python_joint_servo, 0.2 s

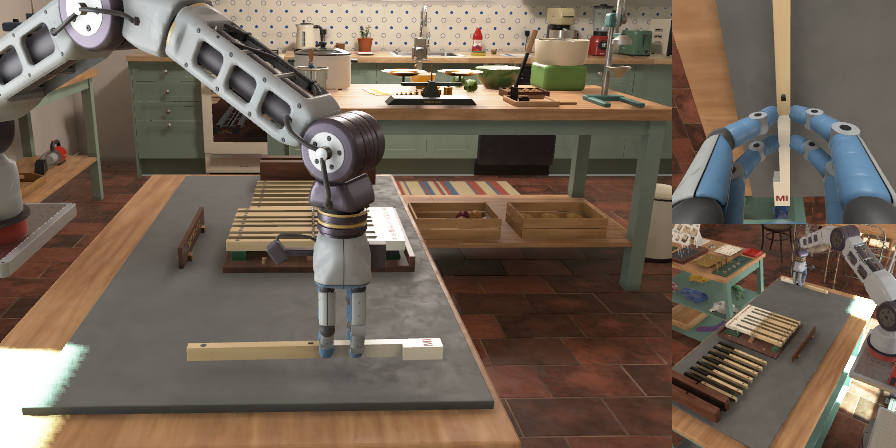R joints 32 59 60 0 61 -122, 903 -384 877, 0 1 -100, -1 100 1, 7, tips 18 -11 146, 18 12 146, -18 12 146, -18 -12 146. Torso joints 409. Base. Camera 866 -1159 1286, 4 95 -31, 100 -4 1
arm.servo_j([0.556, 1.024, 1.053, 0.004, 1.070, -2.137])
arm.gripper.move(0.007)
arm.move_thumb(0.018, -0.011, 0.146)
arm.move_index(0.018, 0.012, 0.146)
arm.move_middle(-0.018, 0.012, 0.146)
arm.move_ring(-0.018, -0.012, 0.146)
torso.move(0.409)
base.move(0.000, 0.000, 0.000)

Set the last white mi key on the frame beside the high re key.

arm.servo_j([0.551, 0.988, 1.052, 0.003, 1.108, -2.131])
arm.gripper.move(0.000)
arm.move_thumb(0.018, 0.004, 0.139)
arm.move_index(0.018, -0.011, 0.136)
arm.move_middle(-0.018, -0.009, 0.136)
arm.move_ring(-0.018, 0.010, 0.136)
